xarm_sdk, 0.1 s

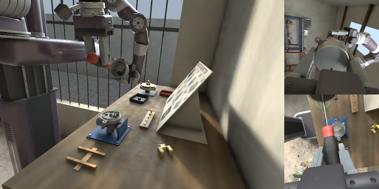R 304 -105 269, 2 22 -98, 100 0 2, 33. L 309 50 219, 1 -95 31, 1 31 95, 70. Base. Camera 558 -514 325, -24 92 -32, 96 28 9
right.set_servo_cartesian([304.3, -105.4, 269.4, 179.1, -12.4, 90.1])
right.set_gripper_position(297)
left.set_servo_cartesian([309.1, 50.2, 219.2, 72.0, 0.5, 0.2])
left.set_gripper_position(634)
base.move(0.0, 0.0, 0.0)

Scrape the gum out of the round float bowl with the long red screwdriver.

right.set_servo_cartesian([298.3, -105.1, 269.0, 179.8, -12.6, 90.8])
right.set_gripper_position(0)
left.set_servo_cartesian([309.4, 49.0, 220.0, 71.9, 0.4, 0.3])
left.set_gripper_position(544)
